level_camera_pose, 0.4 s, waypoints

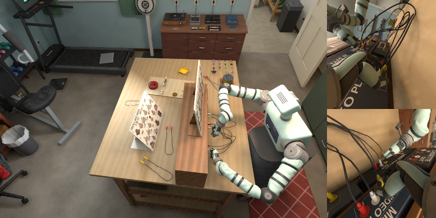R 289 1252 830, -42 77 48, -13 47 -87, 3, tips 15 27 91, 15 47 92, 6 38 53. L 275 1368 713, -38 79 48, -11 48 -87, 2, tips 15 -28 90, 17 -48 91, 5 -38 53. Base. Camera 1413, -5 76 65, 100 6 0
R572813458458577548487547413003t500500500i500500500m500500500 L569842428462579548489548413002t500500500i500500500m500500500 B500500500

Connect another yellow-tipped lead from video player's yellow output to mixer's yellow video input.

R572813458458577548488547413001t501505499i501495497 L568842428462579548489547413000t500496499i499504497m500501501
